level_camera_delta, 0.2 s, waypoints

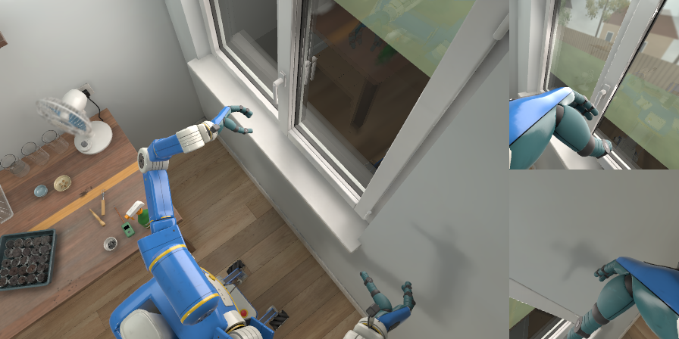R 263 947 119, 3 49 87, 93 30 -20, 96, tips 15 -12 123, 21 106 124, 4 106 125. L -89 1046 658, 87 48 2, 5 -5 -100, 52, tips 15 -13 125, 21 -80 126, 4 -80 125. Base. Camera 2450, -6 91 42, 100 7 0

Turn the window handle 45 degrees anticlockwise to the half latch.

R501500500 L497531543500484505484t501483498i500510499m500505499 B500500500
